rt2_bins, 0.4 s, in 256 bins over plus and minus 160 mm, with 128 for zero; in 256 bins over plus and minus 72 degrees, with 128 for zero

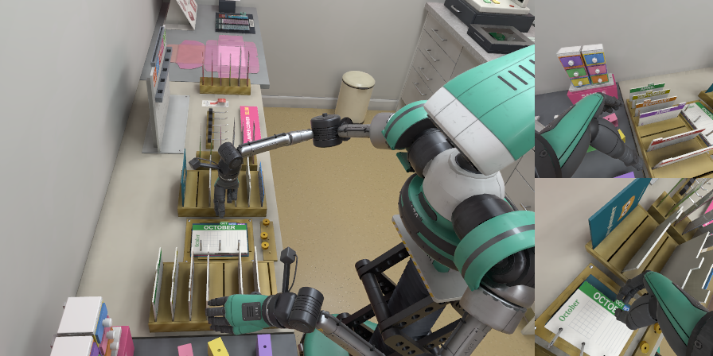R 548 -305 29, 4 52 -85, 2 -86 -52, 14, tips 15 32 124, 24 61 126, 6 63 126, -10 40 62, -21 39 56. L 547 114 170, 0 -56 -83, -100 0 -1, 96, tips 15 12 123, 21 -106 124, 4 -106 125, -13 -107 122, -28 -104 102. Base. Camera 640 632 1001, -18 -73 -65, -98 16 9

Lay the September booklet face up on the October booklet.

0 130 132 174 115 121 155 219 128 128 128 128 128 128 128 127 128 128 129 129 128 128 129 128 128 128 128 128 128 0 128 128 128 128 128 128 128 128 128 128 128 128 128 128 128 128 128 128
